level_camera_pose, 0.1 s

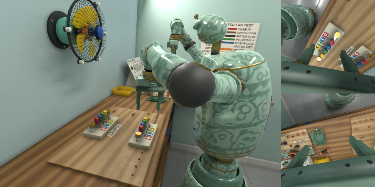R 214 104 1106, 0 100 0, -26 0 -96, 110. L 45 249 631, -2 100 8, -100 -1 -8, 70. Base. Camera 426, 2 30 96, 100 -6 0
R553526526500600500474500404110 L511562408498600508400499492070 B500500500

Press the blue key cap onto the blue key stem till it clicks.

L514559400499600502400500492070
